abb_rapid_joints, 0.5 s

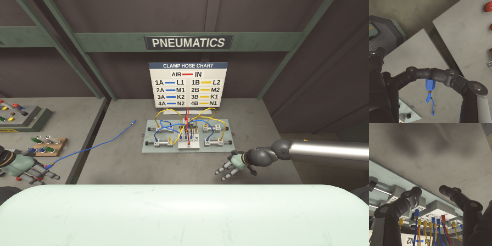R joints 71 73 -124 128 -27 -27 -17, 317 -247 106, 18 27 -95, -77 64 4, 29, tips 0 -24 145, 23 102 129, 0 22 147, -23 103 129. L joints 66 104 -92 93 -68 7 -48, 245 658 207, -6 -5 -100, 61 79 -8, 0, tips 0 10 128, 23 -78 145, 0 -6 130, -23 -78 145. Torso joints 924. Base. Head 0 57. Camera 122 2 817, 54 0 -84, 0 -100 0
T_ROB_R: MoveAbsJ [71.1,73.0,-123.7,127.9,-26.6,-27.4,-17.2], vmax, fine, tool0;
T_ROB_R: g_MoveTo 28.8;
T_ROB_R: Set_thumb [0.0,-24.2,144.8];
T_ROB_R: Set_index [23.0,102.4,128.9];
T_ROB_R: Set_middle [0.0,22.3,146.6];
T_ROB_R: Set_ring [-23.0,102.5,129.0];
T_ROB_L: MoveAbsJ [65.7,103.5,-92.2,92.7,-67.8,6.5,-47.8], vmax, fine, tool0;
T_ROB_L: g_MoveTo 0.0;
T_ROB_L: Set_thumb [0.0,9.6,128.3];
T_ROB_L: Set_index [23.0,-77.9,145.3];
T_ROB_L: Set_middle [0.0,-6.0,130.0];
T_ROB_L: Set_ring [-23.0,-78.4,144.8];
Set_torso [923.7];
Set_base [0.0,0.0,0.0];
Set_head [0.0,57.2];

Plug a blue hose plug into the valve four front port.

T_ROB_R: MoveAbsJ [71.2,72.9,-123.7,127.8,-26.7,-27.3,-17.1], vmax, fine, tool0;
T_ROB_R: g_MoveTo 29.2;
T_ROB_R: Set_thumb [0.0,-24.2,144.9];
T_ROB_R: Set_index [23.0,101.9,129.3];
T_ROB_R: Set_middle [0.0,22.2,145.9];
T_ROB_R: Set_ring [-23.0,102.6,128.9];
T_ROB_L: MoveAbsJ [66.3,122.8,-102.8,107.1,-55.1,5.3,-44.7], vmax, fine, tool0;
T_ROB_L: g_MoveTo 0.3;
T_ROB_L: Set_thumb [0.0,-7.5,115.5];
T_ROB_L: Set_index [23.0,-77.8,145.3];
T_ROB_L: Set_middle [0.0,20.7,107.0];
T_ROB_L: Set_ring [-23.0,-78.5,144.7];
Set_base [0.0,-0.1,0.0];
